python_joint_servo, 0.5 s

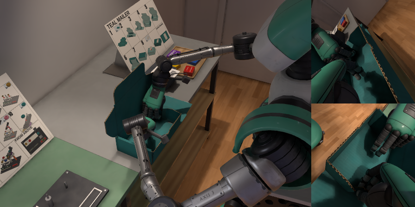R joints 72 40 -74 87 83 -69 -49, 526 -126 767, 6 -26 -96, 2 97 -26, 0, tips 17 45 123, 22 57 120, 3 56 116, -13 107 122, -27 89 109. L joints 53 37 -57 99 70 -58 -46, 507 34 771, 24 -1 -97, -4 100 -2, 63, tips 15 -8 124, 23 -86 125, 6 -86 125, -10 -41 64, -22 -40 58. Torso joints 203. Base. Camera 84 734 1635, 36 -68 -64, -89 -46 -1
right.servo_j([1.263, 0.699, -1.290, 1.520, 1.456, -1.205, -0.851])
right.gripper.move(0.000)
right.move_thumb(0.017, 0.045, 0.123)
right.move_index(0.022, 0.057, 0.120)
right.move_middle(0.003, 0.056, 0.116)
right.move_ring(-0.013, 0.107, 0.122)
right.move_little(-0.027, 0.089, 0.109)
left.servo_j([0.931, 0.640, -1.001, 1.728, 1.226, -1.015, -0.800])
left.gripper.move(0.063)
left.move_thumb(0.015, -0.008, 0.124)
left.move_index(0.023, -0.086, 0.125)
left.move_middle(0.006, -0.086, 0.125)
left.move_ring(-0.010, -0.041, 0.064)
left.move_little(-0.022, -0.040, 0.058)
torso.move(0.203)
base.move(0.000, 0.000, 0.000)

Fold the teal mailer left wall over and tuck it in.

right.servo_j([1.265, 0.672, -1.311, 1.477, 1.446, -1.231, -0.854])
right.move_thumb(0.021, 0.072, 0.108)
right.move_index(0.021, 0.045, 0.115)
right.move_middle(0.005, 0.049, 0.112)
right.move_ring(-0.011, 0.104, 0.123)
right.move_little(-0.027, 0.088, 0.109)
left.servo_j([0.899, 0.620, -1.017, 1.670, 1.217, -0.968, -0.850])
left.move_thumb(0.015, -0.009, 0.124)
left.move_index(0.023, -0.086, 0.126)
left.move_middle(0.006, -0.085, 0.125)
left.move_ring(-0.010, -0.041, 0.065)
left.move_little(-0.021, -0.039, 0.060)
